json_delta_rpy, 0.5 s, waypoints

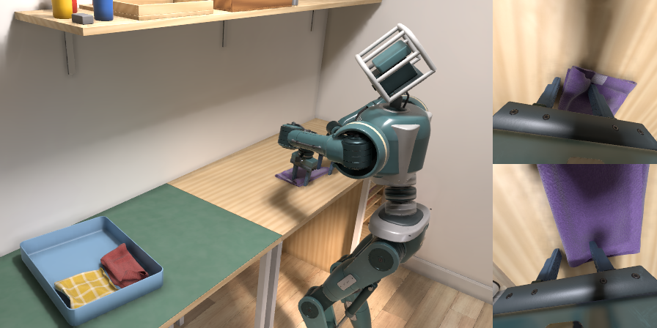R 395 -326 797, 10 0 -100, 99 -10 10, 54. L 421 -144 799, 9 -1 -100, 99 -9 9, 54. Base. Camera -450 1556 1723, 51 -75 -41, -81 -59 6

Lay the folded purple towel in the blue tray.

{"right": {"position": {"x": 17.7, "y": -2.4, "z": -4.3}, "rotation": {"roll": -0.2, "pitch": 0.5, "yaw": -0.1}, "grip": 0.13}, "left": {"position": {"x": 17.4, "y": -1.2, "z": -7.2}, "rotation": {"roll": 0.0, "pitch": 1.0, "yaw": 0.5}, "grip": 0.12}, "base": {"forward": 0.1, "left": 0.0, "turn_left": 0.0}}
